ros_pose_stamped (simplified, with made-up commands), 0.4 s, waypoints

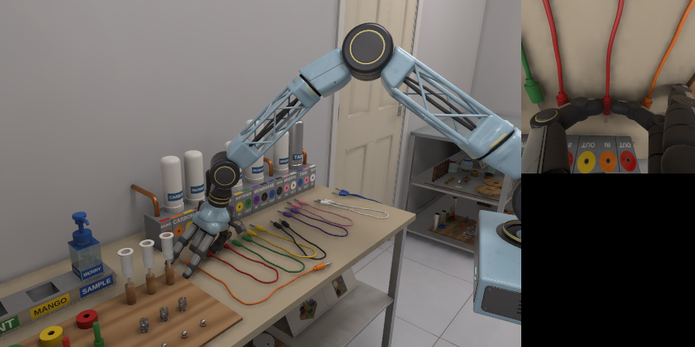R 854 146 807, 22 4 -97, 16 98 8, 8, tips 0 -18 157, 30 111 169, 0 13 159, -30 121 160. Base. Camera 244 987 1415, 43 -84 -33, -89 -46 0
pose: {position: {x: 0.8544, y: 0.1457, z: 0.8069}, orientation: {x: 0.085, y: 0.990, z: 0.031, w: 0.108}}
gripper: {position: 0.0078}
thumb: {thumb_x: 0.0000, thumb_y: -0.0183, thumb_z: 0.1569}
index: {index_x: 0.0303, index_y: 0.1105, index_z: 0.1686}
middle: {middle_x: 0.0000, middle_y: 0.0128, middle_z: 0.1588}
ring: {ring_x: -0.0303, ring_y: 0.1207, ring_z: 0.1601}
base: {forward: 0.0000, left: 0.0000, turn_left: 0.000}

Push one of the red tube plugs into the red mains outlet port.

pose: {position: {x: 0.8549, y: 0.1510, z: 0.8020}, orientation: {x: 0.092, y: 0.990, z: 0.016, w: 0.108}}
gripper: {position: 0.0000}
thumb: {thumb_x: 0.0000, thumb_y: 0.0049, thumb_z: 0.1419}
index: {index_x: 0.0303, index_y: 0.1090, index_z: 0.1692}
middle: {middle_x: 0.0000, middle_y: -0.0221, middle_z: 0.1319}
ring: {ring_x: -0.0303, ring_y: 0.1077, ring_z: 0.1688}
